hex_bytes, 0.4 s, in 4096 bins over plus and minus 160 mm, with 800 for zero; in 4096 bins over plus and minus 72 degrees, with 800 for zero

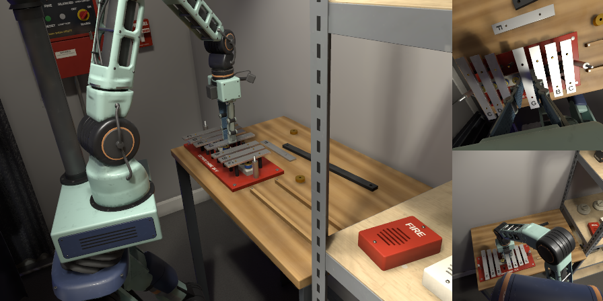R -40 485 1107, -1 100 0, 45 0 -89, 24. Base. Camera 577, -4 44 90, 99 10 0

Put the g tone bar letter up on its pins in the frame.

7F97F98697FB80D7FFE20800800800
